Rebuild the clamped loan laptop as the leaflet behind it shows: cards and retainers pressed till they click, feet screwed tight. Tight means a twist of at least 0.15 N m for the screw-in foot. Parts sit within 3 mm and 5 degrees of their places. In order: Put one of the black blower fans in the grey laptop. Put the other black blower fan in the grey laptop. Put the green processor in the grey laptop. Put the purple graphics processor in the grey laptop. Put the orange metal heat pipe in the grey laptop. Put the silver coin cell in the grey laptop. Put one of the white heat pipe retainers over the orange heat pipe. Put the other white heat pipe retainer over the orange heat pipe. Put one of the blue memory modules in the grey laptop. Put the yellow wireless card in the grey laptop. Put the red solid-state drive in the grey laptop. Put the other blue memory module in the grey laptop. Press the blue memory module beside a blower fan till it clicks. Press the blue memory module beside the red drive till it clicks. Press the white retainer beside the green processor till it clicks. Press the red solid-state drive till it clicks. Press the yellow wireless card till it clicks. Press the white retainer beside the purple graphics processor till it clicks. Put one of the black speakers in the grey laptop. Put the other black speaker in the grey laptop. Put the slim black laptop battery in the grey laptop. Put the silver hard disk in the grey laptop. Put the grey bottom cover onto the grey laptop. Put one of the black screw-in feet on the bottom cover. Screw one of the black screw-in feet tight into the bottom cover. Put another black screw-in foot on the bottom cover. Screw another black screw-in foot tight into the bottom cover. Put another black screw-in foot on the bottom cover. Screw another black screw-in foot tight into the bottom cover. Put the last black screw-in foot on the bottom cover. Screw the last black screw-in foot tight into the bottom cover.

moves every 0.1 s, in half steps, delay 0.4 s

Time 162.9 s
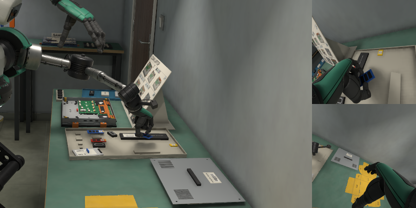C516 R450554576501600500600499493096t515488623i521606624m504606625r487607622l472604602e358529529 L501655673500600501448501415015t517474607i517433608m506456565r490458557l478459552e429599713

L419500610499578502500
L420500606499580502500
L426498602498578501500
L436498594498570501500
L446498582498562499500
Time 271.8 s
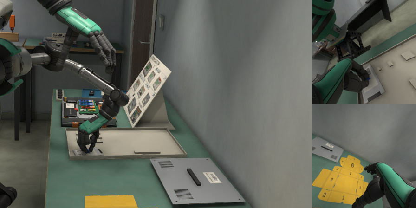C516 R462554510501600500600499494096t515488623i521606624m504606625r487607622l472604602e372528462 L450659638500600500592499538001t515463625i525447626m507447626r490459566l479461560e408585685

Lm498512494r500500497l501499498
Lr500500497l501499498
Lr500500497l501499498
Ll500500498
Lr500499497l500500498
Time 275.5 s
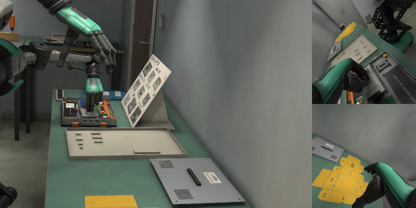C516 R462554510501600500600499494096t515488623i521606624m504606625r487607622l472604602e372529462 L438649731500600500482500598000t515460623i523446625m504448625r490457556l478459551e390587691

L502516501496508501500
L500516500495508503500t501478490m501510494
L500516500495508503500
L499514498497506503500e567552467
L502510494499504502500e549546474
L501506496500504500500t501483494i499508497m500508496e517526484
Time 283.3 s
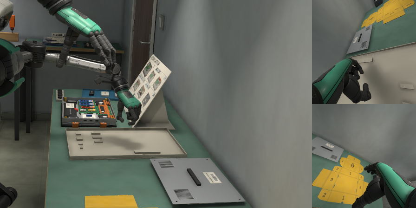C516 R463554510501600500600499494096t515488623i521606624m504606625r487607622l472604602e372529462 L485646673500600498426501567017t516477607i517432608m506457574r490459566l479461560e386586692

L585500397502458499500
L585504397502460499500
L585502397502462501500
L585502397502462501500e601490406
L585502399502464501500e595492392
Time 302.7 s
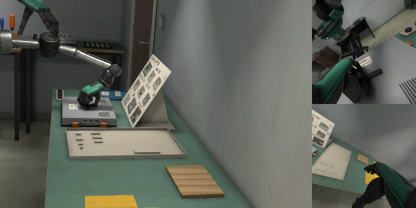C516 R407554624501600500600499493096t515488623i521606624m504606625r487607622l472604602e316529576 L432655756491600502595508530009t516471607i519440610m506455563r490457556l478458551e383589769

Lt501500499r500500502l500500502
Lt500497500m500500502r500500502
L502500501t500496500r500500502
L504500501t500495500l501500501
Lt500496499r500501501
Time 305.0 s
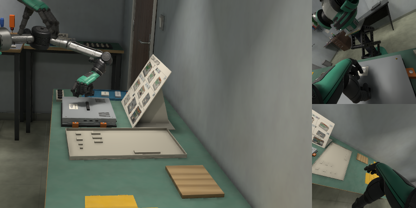C516 R407554624500600500600500494096t515488623i521606624m504606625r487607622l472604602e316529576 L422648770493600499571506570018t517476606i517430608m506457574r490460566l479461560e369584787

L445500570502412499500
L445498570504412499500e364516511
L443500571504414499500e367522500
L443504571502418499500e377518488
L446518566502428499500e397512481
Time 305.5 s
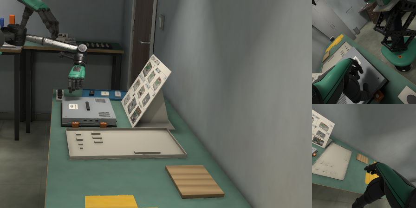C516 R407554624500600500600500494096t515488623i521606624m504606625r487607622l472604602e316529576 L408648789498600497498503600018t517476606i517430608m506457574r490460566l479461560e335586806

L453532555502442501500
L471540536502462501500
L489536516502478501500
L499526504
L500512500
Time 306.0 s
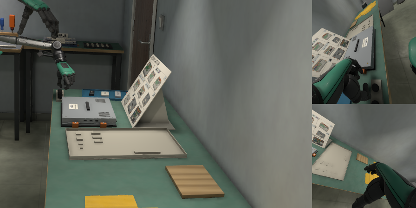C516 R406554624501600500600499494096t515488623i521606624m504606625r487607622l472604602e316529576 L393651807501600500431501573018t517476606i517430608m506457574r490460566l479461560e302590805

hold
hold
hold
L500500500
hold
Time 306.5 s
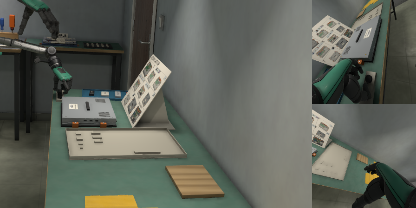C516 R407554624501600500600500493096t515488623i521606624m504606625r487607622l472604602e316529576 L391657811500600500421500562018t517476606i517430608m506457574r490460566l479461560e297590804

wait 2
Re496488499 L499508498e503490503
L499518496
L499522496
L497526497
L501518498
L501510498
hold
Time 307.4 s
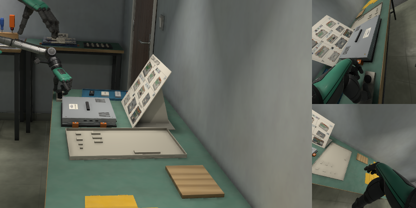C516 R407554624501600500600499494096t515488623i521606624m504606625r487607622l472604602e315528576 L391659810500600500422500562018t517476606i517430608m506457574r490460566l479461560e297589804

hold
L500500500
hold
Lt500497500i500503500
Lt501495500i501505500
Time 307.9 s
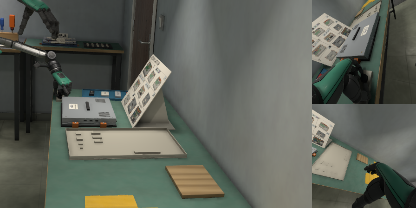C516 R407554624500600500600500494096t515488623i521606624m504606625r487607622l472604602e315528576 L391663809500600500422500562018t517476606i517430608m506457574r490460566l479461560e298589804

hold
Li501505500
Lt500498500i500505500
Lt500502499i500501499
Lt500498498i500503498m500500498r500500498l500499498
Lt500493497i501506497m500500497r500500497l501500497
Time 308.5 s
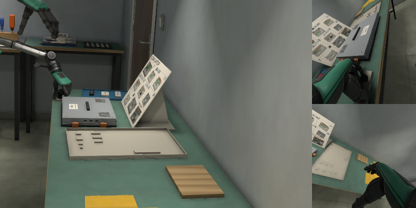C516 R407554624501600500600499493096t515488623i521606624m504606625r487607622l472604602e315528576 L391663809500600500422500562013t517473607i517433608m506457574r490460566l479461560e298589804

Lt500492497i501507497m500500497r500500497l501499497
Lt501491497i502509497m500500497r500500497l501499497
Li502510496m500500497r500500497
Lm500500497r500500497l500500498
Lm500500497r500500497l500500498
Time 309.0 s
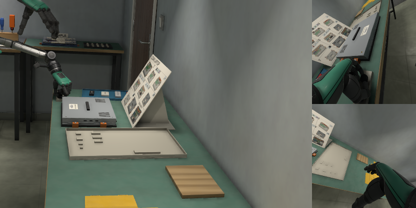C516 R407554624501600500600499493096t515488623i521606624m504606625r487607622l472604602e315528576 L391663809500600500422500562010t517472606i518436607m506457572r490460564l479461558e298589804

hold
L500494500m500500497r500499497l500499498
L500486500
L500476500
L500468500500498500500m500499498r499499499l500499499
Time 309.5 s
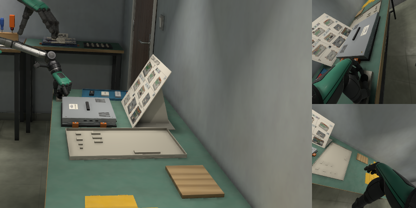C516 R407554624501600500600499493096t515488623i521606624m504606625r487607622l472604602e315528576 L391663809500600500422500562010t518471606i518436608m506457568r490460560l479460554e298589804

L501458498500494500500
L507448491500490500500
L525442470500480500500m500499499r500498499l500500499
L546446447500468500500
L567466423499456502500e521480508
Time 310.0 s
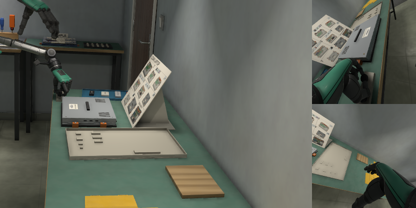C516 R407554624501600500600499493096t515488623i521606624m504606625r487607622l472604602e315528576 L391660809500600500422500562010t518471607i518436608m506457565r490459557l478459552e297588804

L579488410499450502500e548486514
L580498406500448500500
L577500410501446498500
L577500412501444498500
L577500410499440498500
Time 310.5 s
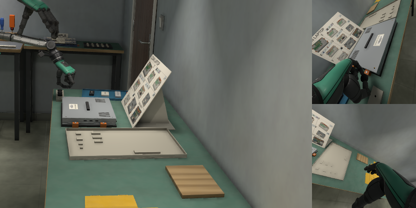C516 R406554624501600500600499493096t515488623i521606624m504606625r487607622l472604602e315528576 L400646799499600501409499541011t518471607i518436608m506455563r490457556l478458551e297584804

L583498405501436498500
L588498402501432498500
L593500399501430498500e679514449
L592500395500432500500e680506422
L592498395502436501500
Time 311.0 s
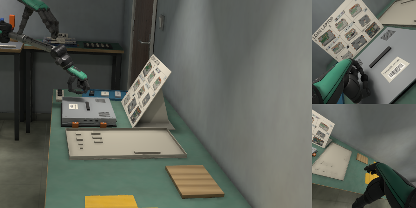C516 R406554624501600500600499493096t515488623i521606624m504606625r487607622l472604602e315528576 L420646775499600501400499492011t518471607i518436608m506455563r490457556l478458551e320584807

L589500398502440501500
L584500401500446500500
L575502411500456500500
L560504428501468498500
L541510449502480499500
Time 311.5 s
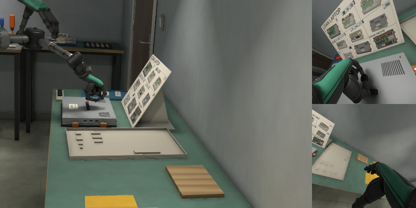C516 R407554624501600500600499493096t515488623i521606624m504606625r487607622l472604602e315528576 L445646748500600500423500436011t518471607i518436608m506455563r490457556l478458551e364587792

L526514468500490500500
L513514485
L505510497
L501504502501500498500
hold
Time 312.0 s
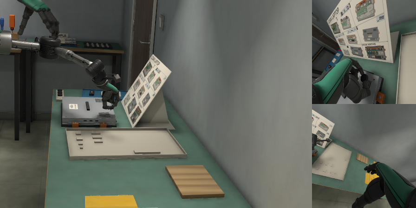C516 R407554624501600500600499493096t515488623i521606624m504606625r487607622l472604602e315528576 L463647727500600501450501413011t518471607i518436608m506455563r490457556l478458551e386591761

hold
hold
hold
hold
hold
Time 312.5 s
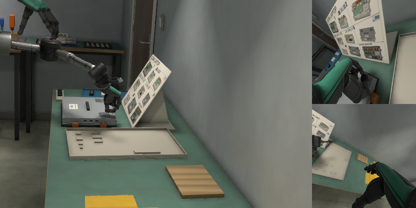C516 R407554624501600500600499493096t515488623i521606624m504606625r487607622l472604602e315528576 L464649725500600500452501412011t518471607i518436608m506455563r490457556l478458551e387592758

hold
L498500499
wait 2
L499506502e500494500
L499512502
L500518500
L500520500
L500518500
L500514500
L500508500
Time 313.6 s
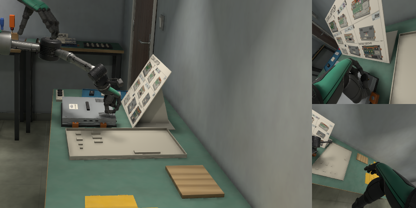C516 R407554624501600500600499493096t515488623i521606624m504606625r487607622l472604602e315528576 L464650725500600500452500412011t518471607i518436608m506455563r490457556l478458551e387591758

L500504500
hold
hold
hold
L500502500500524500500t501491496i502511494
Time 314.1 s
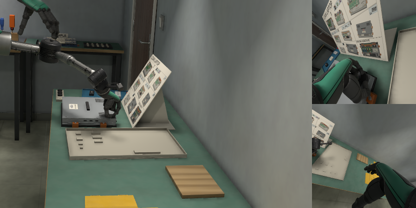C516 R407554624501600500600500493096t515488623i521606624m504606625r487607622l472604602e315528576 L464655725500600500452501412011t518471607i518436608m506455563r490457556l478458551e387593757

L500502500500552500500i502512494
L502502501500584500500t500490496
L502502501500606500500e458486584
L502502501500618500500
L502502501500618500500
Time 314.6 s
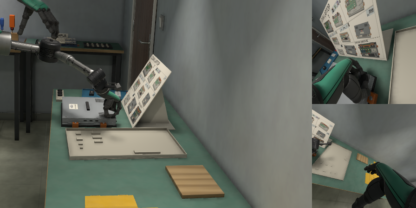C516 R407554624501600500600499494096t515488623i521606624m504606625r487607622l472604602e315528576 L464655725501600500442501418011t518471606i518436608m506455563r490457556l478458551e387593759

L500502500500604500500e469488543
L501502498500588500500
L501502498498580499500
L501502498498578499500
L501502498500578500500
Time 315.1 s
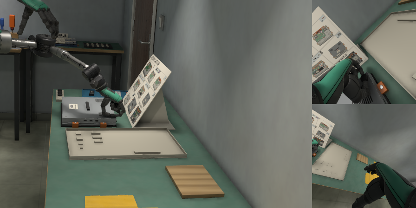C516 R407554624501600500600499493096t515488623i521606624m504606625r487607622l472604602e315528576 L465655725500600501400500502011t518471607i518436608m506455563r490457556l478458551e377591778

L501502498500578500500
L501502498498584499500
L501502498498590499500e537536436
L499502498500588500500
L499502498500576500500
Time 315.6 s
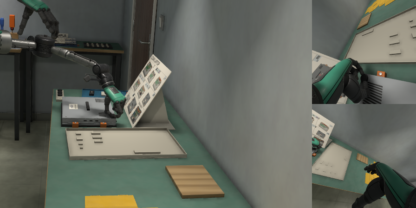C516 R407554624501600500600499493096t515488623i521606624m504606625r487607622l472604602e315528576 L465655725500600501427499568011t517471607i518436608m506455563r490457556l478458551e375592780

L499502498500554500500
L498502499500526500500
L498502499
hold
hold
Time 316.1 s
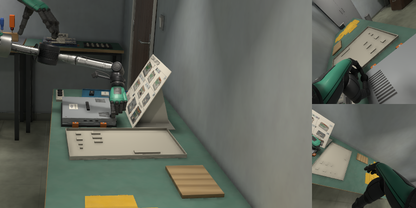C516 R407554624501600500600499493096t515488623i521606624m504606625r487607622l472604602e315528576 L466655724500600500487500599011t518471607i518436608m506455563r490457556l478458551e385598762

L498500499t501495498i501507497
L498498499502496501500t500499500i500501500
L500496500500492500500t500501500i500499500
L500498500500488500500t500502500i500498500
L499498502502472501500t500503500i500497500
L499498502502452501500t500503500i500497500
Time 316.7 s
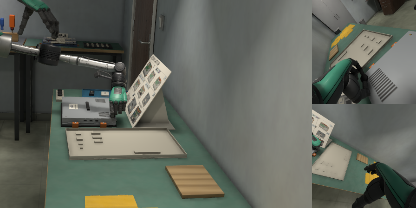C516 R407554624501600500600499493096t515488623i521606624m504606625r487607622l472604602e315528576 L465655724500600500498500600011t517471607i518436608m506455563r490457556l478458551e387598756

L499500504501430498500t500503500e455498587
L499500504501416498500t500501500m500501505r500502503l501501504
L497498503500412500500m500502507l500501503
L498496499498416499500t500499499i499499499m500502507r500502507l501502506
L499498498498420499500m500500506r500500504l500501503
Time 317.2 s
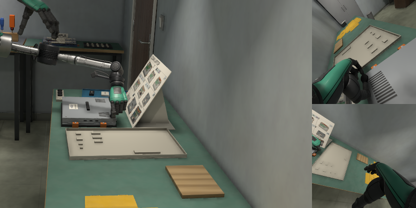C516 R407554624500600500600500493096t515488623i521606624m504606625r487607622l472604602e315528576 L466655724500600501477499597015t517474607i518433608m506455563r490457556l478458551e383599766

L496500499498420499500m500500505r500500503l500500503
L496500499500420500500r500500502l500500502
L499498502500416500500r500500502
L499500502500404500500r500500502
L498500499500392500500r500500502l501500501
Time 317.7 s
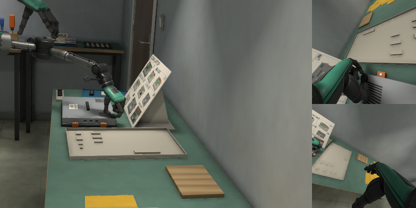C516 R407554624501600500600500493096t515488623i521606624m504606625r487607622l472604602e315528576 L465655725500600501416499554016t517475606i517431607m506457571r490459562l478460556e374594781

L499500498502388501500e544508433
L498500499502388501500r500501501
L498498499502388501500l500500501
L497500497501388502500e543510392
L497500495501390502500
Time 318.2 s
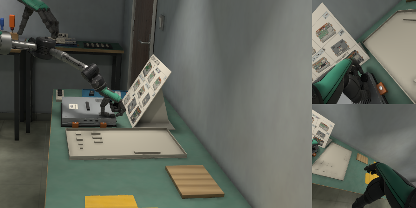C516 R407554624501600500600499493096t515488623i521606624m504606625r487607622l472604602e315528576 L465655725500600500403500474016t517475606i517431607m506457574r490459565l478461558e377595776

L497498495501396502500t500497500i500502500
L495502496501414502500t500492500i501508500
L497502497501438502500t500495500i500501500
L496502499499468502500t500497499i500503499m500500499r500500499l500500499
L498500501500494500500t501494497i501505497m500500497r500500497l501500497
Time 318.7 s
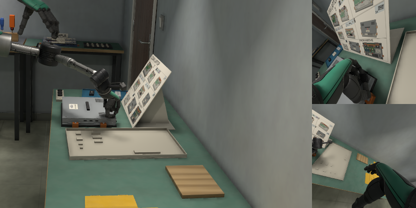C516 R407554624501600500600499493096t515488623i521606624m504606625r487607622l472604602e315528576 L465654725501600500471500404016t517475606i517431607m506457574r490460566l478461560e388597751

L499500502500522500500t502492496i502509495
L501500504500546500500i501508496m500500497r500500497l501499497e497502576
L501500504500574500500t501490496i502510496m500500497r500500497l501500498
L501500504500596500500m500500497l500500498
L503500505500608500500m500500497r500500497l500500498e469488618
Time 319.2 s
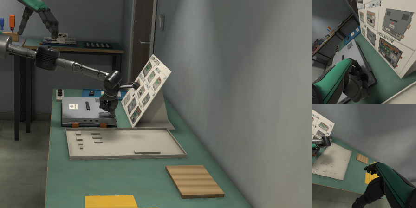C516 R407554624501600500600499493096t515488623i521606624m504606625r487607622l472604602e315528576 L464655724500600500518500402009t517470606i518435607m506457573r490460565l479461559e390597732

L503500503500612500500m500500497l500500498
L503500503500614500500m500500497r500499497l500499498
L504500501500614500500e452488588
L502502501500614500500m500499497r500499498l500499498
L502502499498612499500
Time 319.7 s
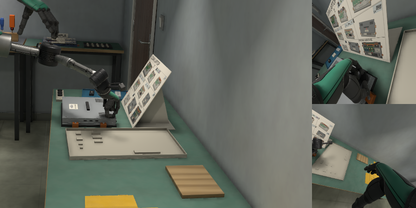C516 R406554624501600500600499494096t515488623i521606624m504606625r487607622l472604602e315528576 L464655725500600501450501413009t517470606i518436607m506457568r490460560l479460555e387596758

L502502499498602501500e473488538
L501502498500590500500m500499499r499499499l500499499
L501500498501584498500
L501500498498582499500
L501500498498580499500t502490496r500498499
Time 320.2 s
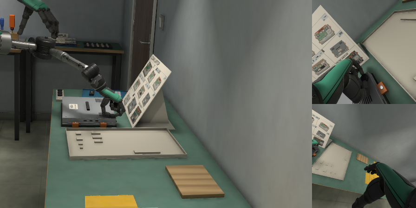C516 R406554624501600500600499494096t515488623i521606624m504606625r487607622l472604602e315528576 L465655726500600501400500498009t517470606i518435607m506456563r490459557l478459552e375594779

L501500496500582500500
L501502496500590500500
L499502496498594499500e548510418
L499502496499582498500
L499500496501564498500
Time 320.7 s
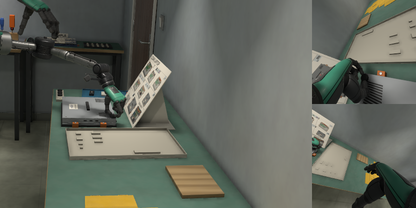C516 R407554624501600500600499493096t515488623i521606624m504606625r487607622l472604602e315528576 L465655725500600501428499569010t517470606i518435607m506455563r490458556l478458551e375595779

L497500497500536500500
hold
hold
hold
L498500499502498499500t501495498i500505498
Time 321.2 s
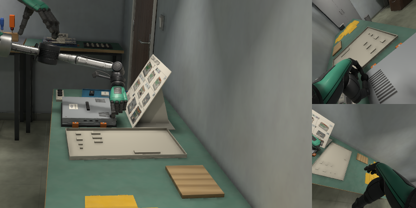C516 R407554624501600500600499493096t515488623i521606624m504606625r487607622l472604602e315528576 L466655725500600500488500599010t517470606i518435607m506455563r490457556l478458551e386597759

L498500499502496499500t501500500i500501500
L498500499502494499500t500501500i500499500
L498500499502488501500t500502500i500498500
L500500500502470501500t500503500i500497500
L501500502502452499500i500497500
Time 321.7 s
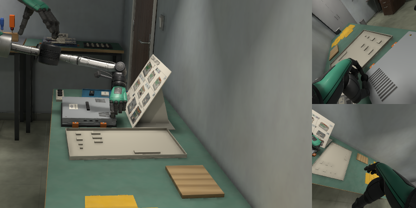C516 R407554624500600500600500493096t515488623i521606624m504606625r487607622l472604602e315528576 L466655725500600500498500600010t516470606i518436607m506455563r490457556l478458551e387597756

L499500504501430498500t501502500e454494589
L499498504501416498500
L497498503501412498500m500501505r500502504l501502503
L498498501499416498500m500502507l500501503
L498498499498420499500m500501508r500502507l501502505
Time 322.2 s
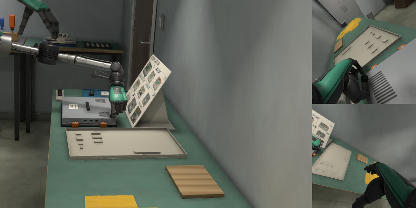C516 R407554624500600500600500493096t515488623i521606624m504606625r487607622l472604602e315528576 L466655724500600501477499597015t516473606i518433608m506455563r490457556l478458551e383598766

L498498499498420499500m500500506r500500504l500501503
L498500499500418500500m500500504r500500503
L498500501500414500500m500500503r500500502l500500502
L500498500500404500500r500500502
L500498500500394500500r500500502
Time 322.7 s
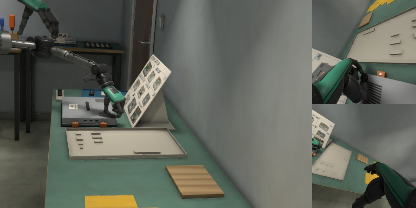C516 R407554624501600500600499493096t515488623i521606624m504606625r487607622l472604602e315528576 L465655725500600501416499555015t516474606i518432608m506457569r490459560l478459554e374593781

L498498499502390501500r500500502l500500502e543506435
L498500499502388501500
L499500498502388501500r500501501l501500501
L497500497501388502500l501501501e542512394
L497500497501390502500
